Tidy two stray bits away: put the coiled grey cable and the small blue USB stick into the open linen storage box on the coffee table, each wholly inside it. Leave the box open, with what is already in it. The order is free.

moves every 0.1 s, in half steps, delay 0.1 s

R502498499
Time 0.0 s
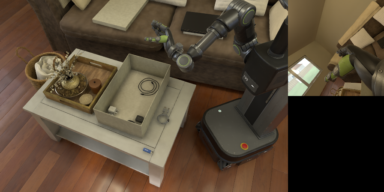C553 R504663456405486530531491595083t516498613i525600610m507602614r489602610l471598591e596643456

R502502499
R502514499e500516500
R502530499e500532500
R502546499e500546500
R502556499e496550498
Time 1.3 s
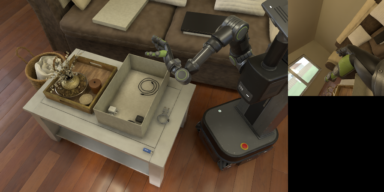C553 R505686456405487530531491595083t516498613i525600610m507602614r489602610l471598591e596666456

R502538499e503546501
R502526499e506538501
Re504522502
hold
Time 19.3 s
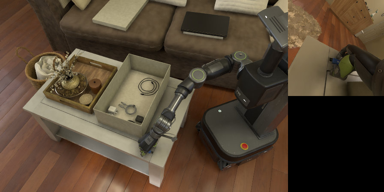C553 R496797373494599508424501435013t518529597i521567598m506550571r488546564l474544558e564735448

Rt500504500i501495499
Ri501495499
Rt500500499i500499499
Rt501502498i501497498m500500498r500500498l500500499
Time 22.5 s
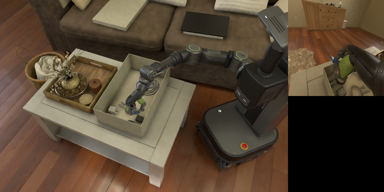C553 R482748407514584448403501475007t519534597i522564597m506550562r488546556l475544552e562723485

R476548612502532499500e524520573
R478556608507532500500e524518561
R479562605513532501500e522518550
R481566602517532501500
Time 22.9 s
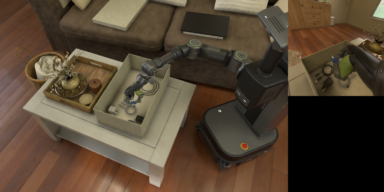C553 R477758427503586449400501495007t519534597i522564597m506550562r488546556l475544552e566726497

R482572599521532498500
R482574596525534498500
R482576592528534496500
R482578584530532494500
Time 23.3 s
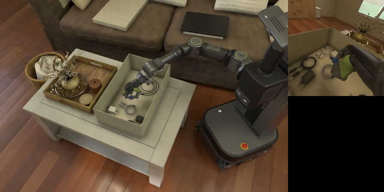C553 R473772446495592462401501517007t519534597i522564597m506550562r488546556l475544552e568728501

R483578579529528493500
R486576565526524495500
R489570553521520496500
R492560539515516497500
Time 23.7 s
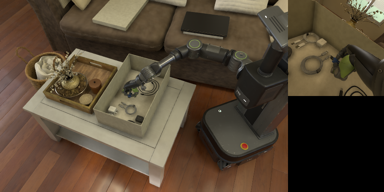C553 R470785458494597477405501531007t519534597i522564597m506550562r488546556l475544552e567729499

R496550529509510496500
R498538518506506498500
R499528510t500503499i500495497m500500499r500501499l500501500
R501516504t500501499i500498499m500500499l500501500
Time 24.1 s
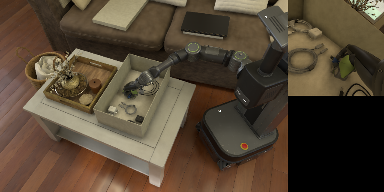C553 R469795464494598484407501538007t519534597i522564597m506550562r488546556l475544552e565732496

R501506502t500499500i500501500m500500501r500499500l500499500
Rt500498500m500500501r500499501l500499500
Rt500497500i500502500
R502498499t500497500i500502501
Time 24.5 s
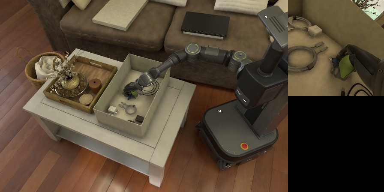C553 R469796464494599484407501538010t518532597i521565597m506550562r488546556l474543552e565733495

Rt500495501i499507501m500500501r500500501l500500501
Rt500495500i499508500m500500504r500500503l500500502
Rt500498500m500499506l500500505
Ri499502500m500500506r500499503l500501504
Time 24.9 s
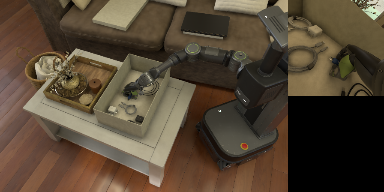C553 R469796464494599484407501538018t518527597i520573598m506550566r488546559l474543554e565733495

R504484499498500501500t500496500i499506500m500500504r500501503l500500503
R510466501494500502500t500492502i498510502m500500503r500501503
R518434502487502506500t498487509i497515508m500500502r500501503l500500502
R527410504478502510500t498485514i497515513
